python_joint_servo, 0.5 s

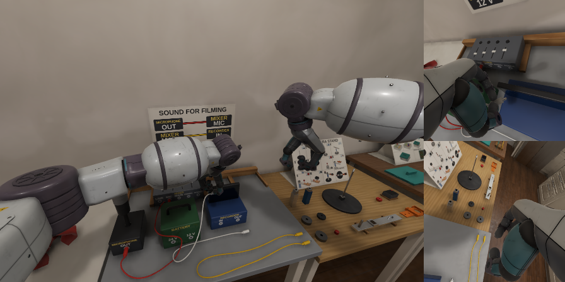R joints 137 67 -106 112 -91 111 -34, 611 -419 334, 6 25 -97, -25 -94 -25, 12, tips 24 35 134, 26 81 135, 9 54 93. L joints 105 8 -89 85 -119 101 -61, 735 -153 169, -13 -17 -98, -71 -67 21, 0, tips 25 -44 134, 29 -69 136, 9 -56 79. Torso joints 485. Base. Head -14 24. Camera 202 -20 663, 89 -21 -41, -23 -97 0
right.servo_j([2.383, 1.171, -1.850, 1.949, -1.595, 1.943, -0.600])
right.gripper.move(0.012)
right.move_thumb(0.024, 0.035, 0.134)
right.move_index(0.026, 0.081, 0.135)
right.move_middle(0.009, 0.054, 0.093)
left.servo_j([1.841, 0.140, -1.546, 1.484, -2.079, 1.761, -1.067])
left.gripper.move(0.000)
left.move_thumb(0.025, -0.044, 0.134)
left.move_index(0.029, -0.069, 0.136)
left.move_middle(0.009, -0.056, 0.079)
torso.move(0.485)
base.move(0.000, 0.000, 0.000)
head.move(-0.237, 0.423)

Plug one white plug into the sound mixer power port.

right.servo_j([2.380, 1.171, -1.851, 1.949, -1.596, 1.941, -0.600])
right.gripper.move(0.013)
left.servo_j([1.834, 0.082, -1.471, 1.164, -1.949, 1.783, -0.984])
left.move_thumb(0.026, -0.060, 0.126)
left.move_index(0.030, -0.053, 0.126)
torso.move(0.486)
